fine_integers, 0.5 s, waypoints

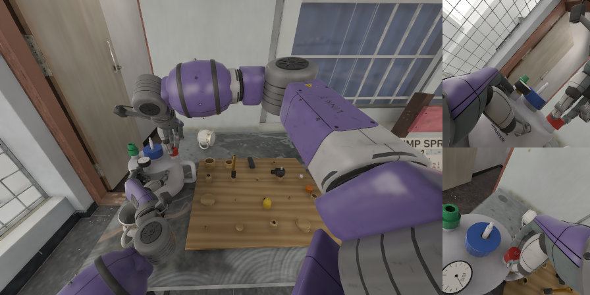R 606 -286 175, 0 1 -100, 65 -76 -1, 25, tips 15 28 124, 24 67 125, 6 68 125, -10 40 61. L 592 -202 132, 60 -79 -12, -79 -57 -21, 41, tips 17 -9 125, 15 -86 125, 6 -44 74, -10 -40 66. Base. Head -48 31. Camera 182 -67 442, 58 -64 -51, -74 -67 0
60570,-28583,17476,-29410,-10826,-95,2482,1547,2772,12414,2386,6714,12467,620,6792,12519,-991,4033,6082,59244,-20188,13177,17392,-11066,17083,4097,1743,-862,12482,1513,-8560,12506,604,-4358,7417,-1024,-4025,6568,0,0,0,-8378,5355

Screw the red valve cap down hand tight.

60597,-28597,17358,-31171,3829,65,950,1647,4372,12014,2286,6014,12367,592,5883,12199,-991,4134,5716,59361,-20098,12880,17497,-10978,17013,3727,1752,-1036,12377,1244,-8293,12491,605,-4360,7428,-1023,-4025,6578,-2,-8,-2,-8365,5355
